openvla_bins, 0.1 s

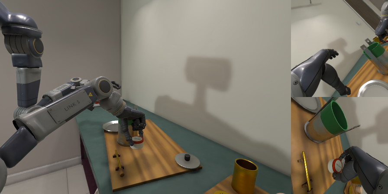R -34 158 533, 31 95 -1, 53 -17 83, 30, tips 15 15 125, 16 76 126, 6 44 64, -10 41 57, -22 41 52. L -204 -9 833, 72 69 7, -68 67 31, 96, tips 15 18 119, 21 -112 120, 4 -113 122, -13 -113 118, -28 -110 98. Base. Camera 360, 2 -98 -18

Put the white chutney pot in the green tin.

118 113 133 128 128 128 39 128 128 128 128 128 128 128 129 127 128 128 128 128 128 128 128 128 128 128 128 128 255 128 128 128 128 128 128 128 128 128 128 128 128 128 128 128 128 128 128
